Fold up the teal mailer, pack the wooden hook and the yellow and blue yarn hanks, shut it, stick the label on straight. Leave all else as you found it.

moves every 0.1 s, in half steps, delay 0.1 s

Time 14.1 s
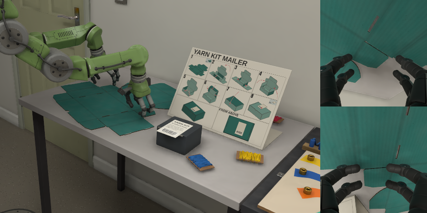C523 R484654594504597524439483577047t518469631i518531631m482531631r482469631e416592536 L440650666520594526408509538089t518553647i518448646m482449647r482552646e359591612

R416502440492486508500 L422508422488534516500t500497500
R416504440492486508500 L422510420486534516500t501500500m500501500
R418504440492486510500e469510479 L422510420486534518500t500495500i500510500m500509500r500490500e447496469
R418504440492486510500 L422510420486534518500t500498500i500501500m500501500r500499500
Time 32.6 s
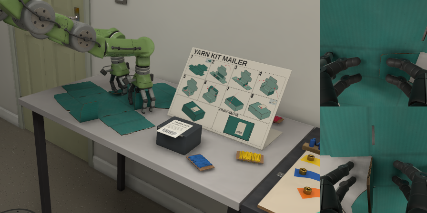C523 R484657613499600503441497581081t518452647i518549646m482548646r482452646e432573560 L462657642516599499443510582046t518530630i518468630m482469630r482532630e383577617

L500504502498500500500t500501501
Ri500501502 L496492506492500502500
L492474514486500504500t500501502
L485450526482500506500
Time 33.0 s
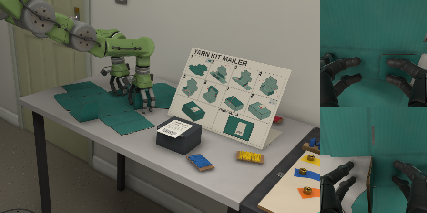C523 R484657613499600503441497581081t518452647i518549646m482548646r482452646e432573560 L462657643515599495443512581047t518531630i518468630m482469630r482532630e384577618

R492520494i500500502m500502501r500498501 L475436539482500508500
R492510494 L467434547
R488494490 L455438549
R469478479 L437452540
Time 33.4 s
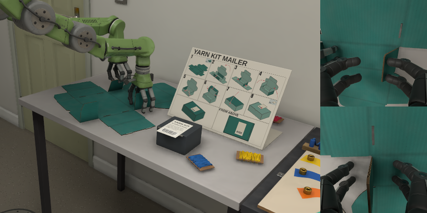C523 R484657613499600502442498581081t518452647i518548647m482549647r482451647e431574560 L457644651511598486442518580047t518532631i518468630m482469630r482532630e383572624

R449466463m500499499r500501499 L417470524
R427472448i500499499m500498499 L396490507
R414488438 L386504493
R412498434 L386514487500502502500
